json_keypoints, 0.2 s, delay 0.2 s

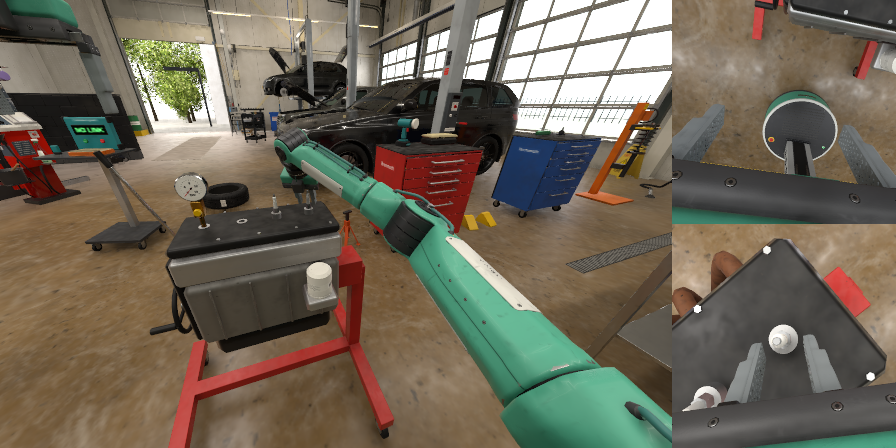R 838 -160 54, 37 -22 -90, -49 -87 0, 37. L 615 236 336, 0 0 -100, 0 -100 0, 110. Camera 143 -29 337, 84 -28 -47, -32 -95 0
{"right": {"points": [793.2, -133.8, 162.7, 851.9, -134.9, 54.3, 823.8, -184.5, 54.5]}, "left": {"points": [615.0, 235.9, 456.2, 614.8, 170.8, 336.2, 614.7, 300.8, 336.2]}}

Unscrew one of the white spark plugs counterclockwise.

{"right": {"points": [800.6, -137.9, 144.0, 859.6, -138.9, 35.7, 831.6, -188.5, 35.9]}, "left": {"points": [614.7, 235.7, 456.3, 614.4, 170.9, 336.3, 614.4, 300.9, 336.4]}}
